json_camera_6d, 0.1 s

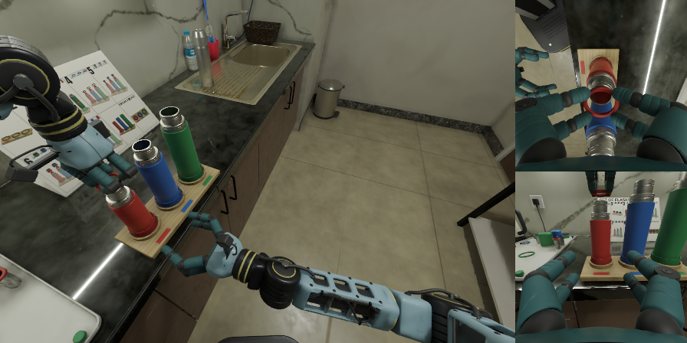R -160 141 454, -91 -30 27, 41 -67 62, 69, tips 19 -42 131, 19 43 132, -19 42 131, -19 -43 132. L -291 27 417, 0 68 74, -91 -31 28, 23, tips 19 20 108, 19 -20 108, -19 -20 108, -19 20 108. Base. Camera 1367, 0 -68 -74
{"right": {"position": [-0.160, 0.141, 0.454], "rotation": [0.002, -0.675, -0.737, 0.407, -0.673, 0.618], "gripper": 0.069, "thumb": [0.019, -0.042, 0.131], "index": [0.019, 0.043, 0.132], "middle": [-0.019, 0.042, 0.131], "ring": [-0.019, -0.043, 0.132]}, "left": {"position": [-0.291, 0.027, 0.417], "rotation": [-0.416, 0.669, -0.616, -0.909, -0.306, 0.281], "gripper": 0.023, "thumb": [0.019, 0.020, 0.108], "index": [0.019, -0.020, 0.108], "middle": [-0.019, -0.020, 0.108], "ring": [-0.019, 0.020, 0.108]}, "base": [0.000, 0.000, 0.000]}

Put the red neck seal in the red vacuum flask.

{"right": {"position": [-0.160, 0.141, 0.454], "rotation": [0.002, -0.675, -0.738, 0.407, -0.673, 0.617], "gripper": 0.069, "thumb": [0.019, -0.042, 0.131], "index": [0.019, 0.043, 0.132], "middle": [-0.019, 0.043, 0.132], "ring": [-0.019, -0.043, 0.132]}, "left": {"position": [-0.292, 0.034, 0.421], "rotation": [-0.416, 0.669, -0.616, -0.909, -0.306, 0.281], "gripper": 0.009, "thumb": [0.019, 0.018, 0.108], "index": [0.019, -0.016, 0.107], "middle": [-0.019, -0.017, 0.107], "ring": [-0.019, 0.017, 0.107]}, "base": [0.000, 0.000, 0.000]}
